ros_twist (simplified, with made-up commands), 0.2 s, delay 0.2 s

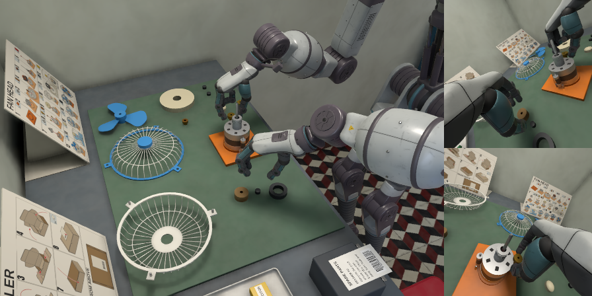R 550 -171 106, 8 12 -99, 96 -29 4, 14, tips 21 35 153, 23 83 155, 9 56 78. L 582 84 103, 17 -12 -98, -82 53 -21, 44, tips 21 -26 153, 34 -90 154, 9 -90 154. Base. Camera 943 701 844, -28 -68 -68, -92 40 -2

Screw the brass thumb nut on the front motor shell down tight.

right_twist: {linear: {x: 0.005, y: -0.005, z: 0.016}, angular: {x: -0.04, y: 0.06, z: 0.17}}
right_gripper: {position: 0.015}
right_thumb: {thumb_x: 0.000, thumb_y: 0.000, thumb_z: 0.000}
right_index: {index_x: 0.000, index_y: 0.000, index_z: 0.000}
right_middle: {middle_x: 0.000, middle_y: 0.000, middle_z: 0.011}
left_twist: {linear: {x: 0.000, y: 0.000, z: 0.000}, angular: {x: 0.00, y: 0.00, z: 0.00}}
left_gripper: {position: 0.044}
left_thumb: {thumb_x: 0.000, thumb_y: 0.000, thumb_z: 0.000}
left_index: {index_x: 0.000, index_y: 0.000, index_z: 0.000}
left_middle: {middle_x: 0.000, middle_y: 0.000, middle_z: 0.000}
cmd_vel: {linear: {x: 0.000, y: 0.000}, angular: {z: 0.00}}
